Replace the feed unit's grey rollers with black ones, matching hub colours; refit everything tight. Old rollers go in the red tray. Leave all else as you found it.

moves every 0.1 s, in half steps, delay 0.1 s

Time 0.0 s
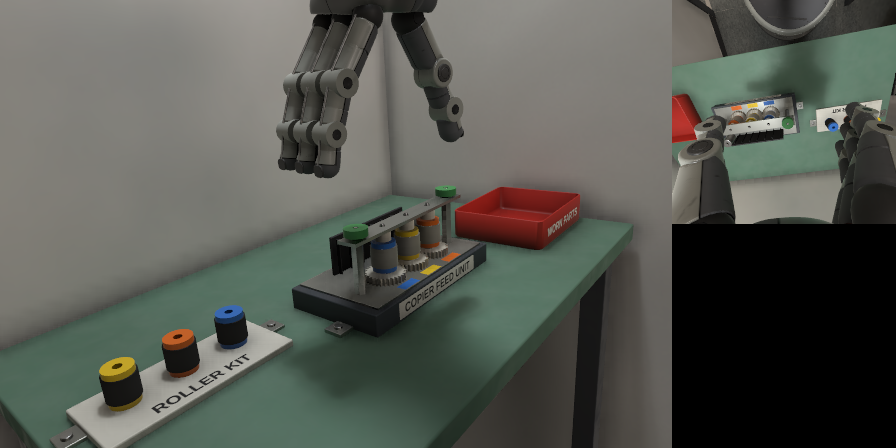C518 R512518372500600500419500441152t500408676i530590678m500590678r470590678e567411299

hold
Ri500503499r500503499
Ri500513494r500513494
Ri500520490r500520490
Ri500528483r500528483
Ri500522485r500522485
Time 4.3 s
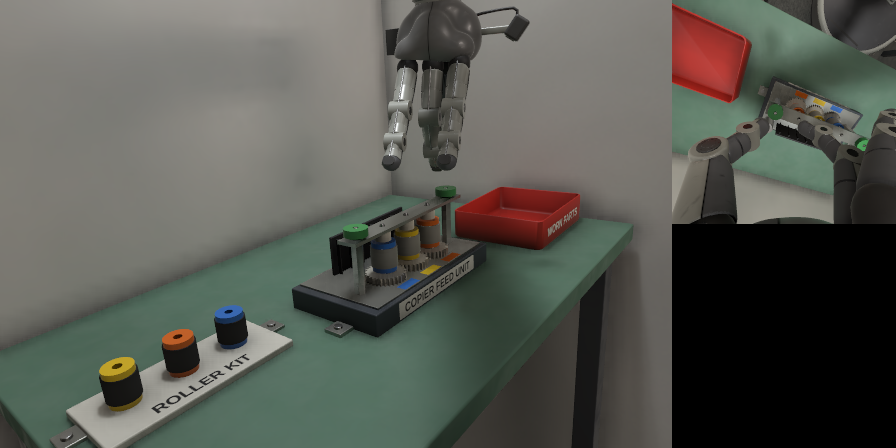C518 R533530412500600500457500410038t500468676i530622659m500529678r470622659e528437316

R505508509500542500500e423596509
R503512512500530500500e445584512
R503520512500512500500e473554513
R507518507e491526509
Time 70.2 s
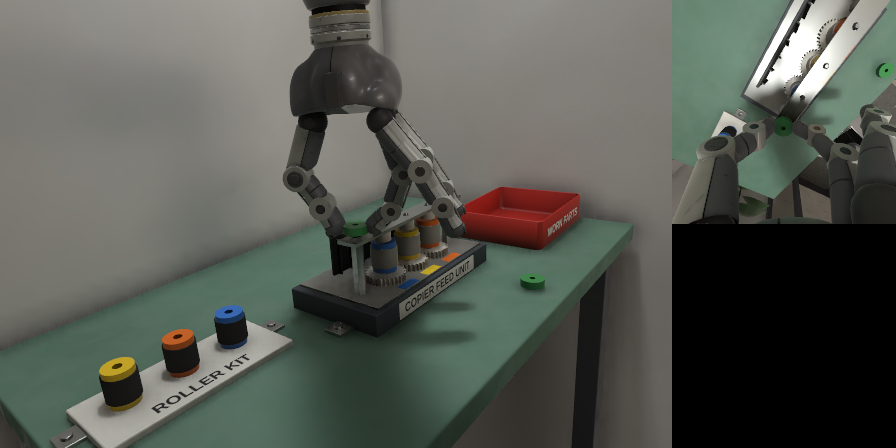C518 R503540380500600500600500492021t500476676i530606671m500520678r470602673e525429293

R504500500500388500500i500497502r500496502
R504498500500390500500i500499500r500495502
R504498500500392500500
R504500500500392500500
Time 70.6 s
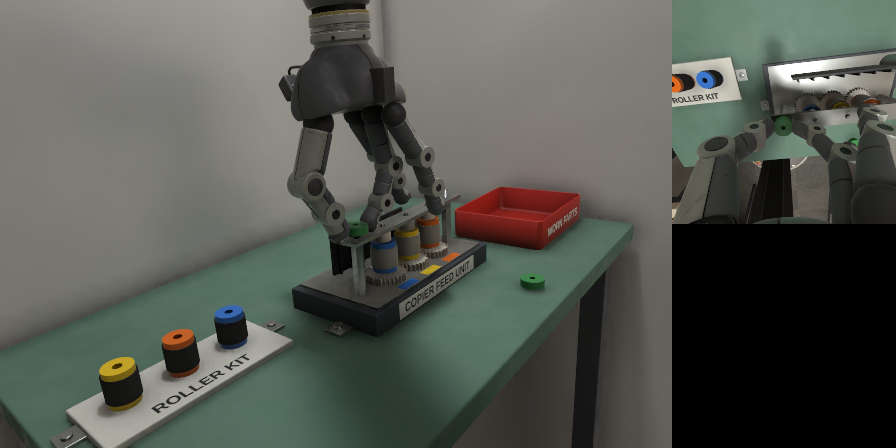C518 R503540380500600501571500571021t500476676i530603673m500520678r470596675e534424298

R504498500500392498500i500497501
R504500500500392498500i500496502
R504500502498392500500i500495502m500484494
R504498502498392500500i500495502
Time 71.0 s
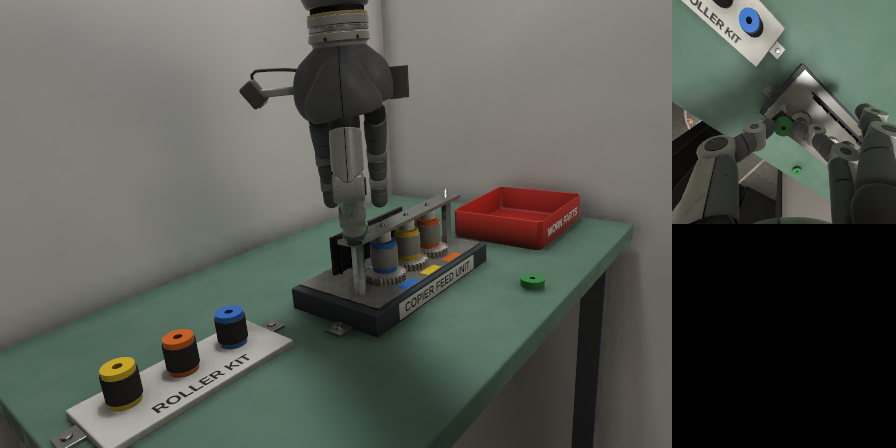C518 R503540380500600500494500600021t500476676i530600674m500521678r470595676e541422302

R504500502500392500500e519496512
R504500500500396500500i500497501
R504498500500396500500
R504500502500396500500
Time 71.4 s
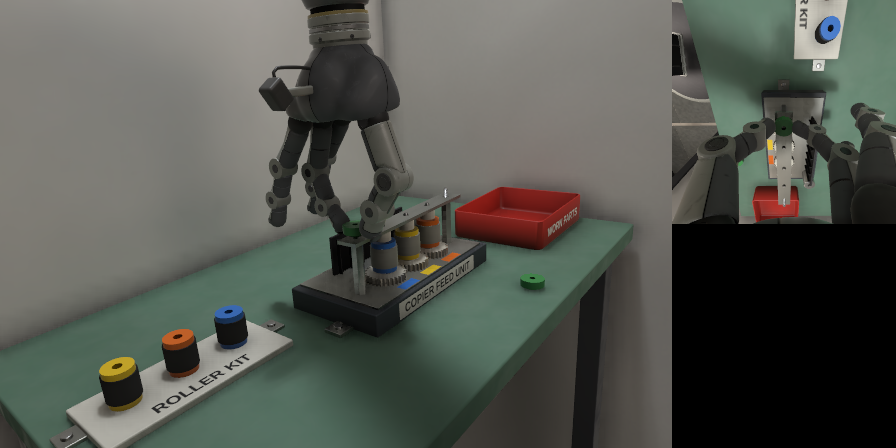C518 R503540379500600500422500563021t500476676i530595676m500521678r470595676e545421306

R502500502500398500500
R502500502500398500500
R502500502500398500500
R502500502500398500500
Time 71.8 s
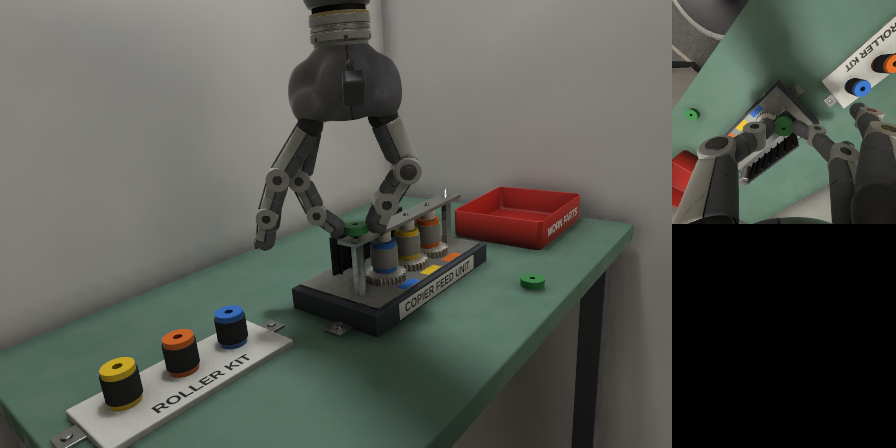C518 R503540379500600500401500488021t500477676i530595676m500521678r470595676e550420309

R502500500500396500500t500511496m500485494
R502500500500396500500
R502500500500398500500
R500500500500398500500m500483494
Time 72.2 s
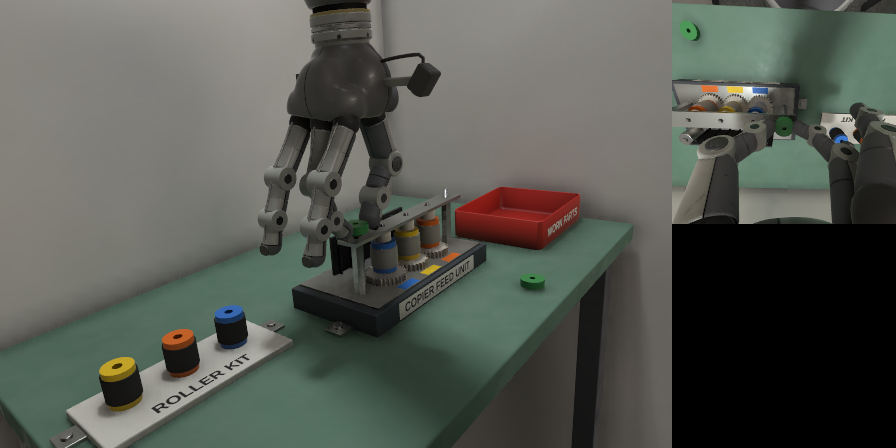C518 R503540379500600500440500420021t500477676i530595676m500521678r470595676e555420313

R500500500500398500500
R502500500500400500500e511500507
R502498498500434500500
R500496498500476500500
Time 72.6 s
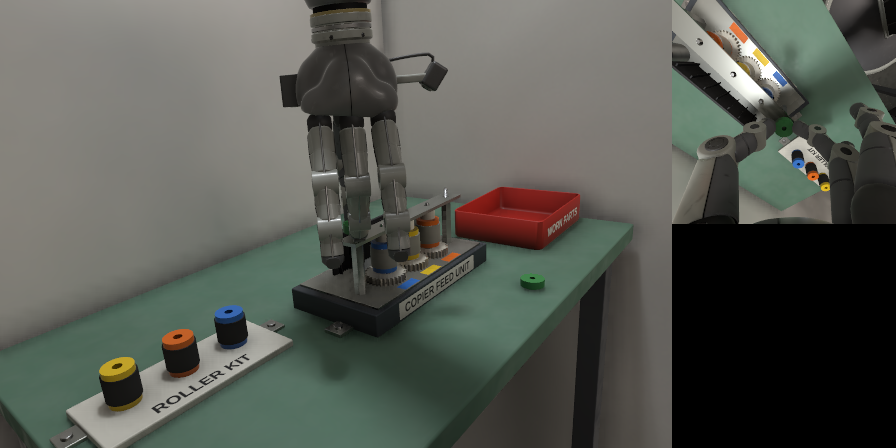C518 R503540379500600500511500401021t500477676i530595676m500521678r470595676e558420315

R502494500
R500492500
R500490498
R500488500
